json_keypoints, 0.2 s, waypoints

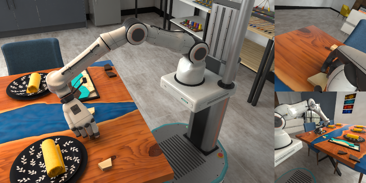R 654 -17 11, -25 -1 -97, -3 100 0, 28, tips 23 33 155, 24 101 157, 9 62 105, -14 57 94, -30 55 85. Base. Camera 897 762 798, -44 -69 -57, -84 54 0
{"arm": {"points": [683.3, -16.1, 127.6, 654.5, -40.8, 11.3, 653.1, 6.8, 11.3], "thumb": [23.0, 32.5, 154.8], "index": [23.7, 101.0, 156.8], "middle": [9.0, 61.8, 105.2], "ring": [-13.8, 57.4, 93.5], "little": [-30.5, 55.2, 84.7]}, "base": [0.0, 0.0, 0.000]}

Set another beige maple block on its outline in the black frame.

{"arm": {"points": [683.2, -16.0, 128.1, 654.6, -40.1, 11.8, 653.3, 6.2, 11.7], "thumb": [23.5, 36.1, 154.8], "index": [23.7, 99.0, 156.8], "middle": [9.0, 61.7, 104.8], "ring": [-13.9, 57.6, 93.7], "little": [-29.9, 55.4, 84.3]}, "base": [0.0, 0.1, 0.000]}
